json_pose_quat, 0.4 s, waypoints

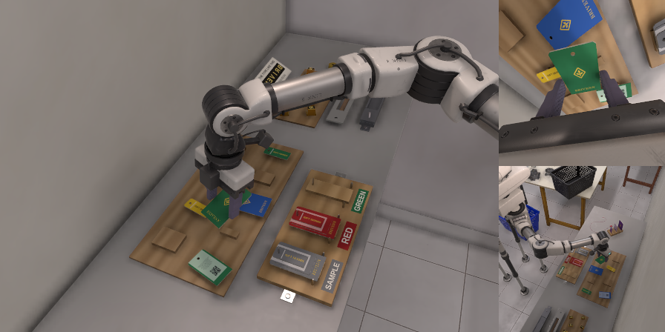R 836 143 79, 11 6 -99, -98 20 -9, 54. Camera 463 538 689, 44 -58 -69, -82 -56 -5
{"arm": {"position": [0.836, 0.143, 0.079], "rotation": [0.060, -0.634, 0.771, -0.011], "gripper": 0.054}}

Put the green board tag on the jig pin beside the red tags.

{"arm": {"position": [0.787, 0.073, 0.079], "rotation": [-0.015, -0.864, 0.501, 0.040], "gripper": 0.050}}
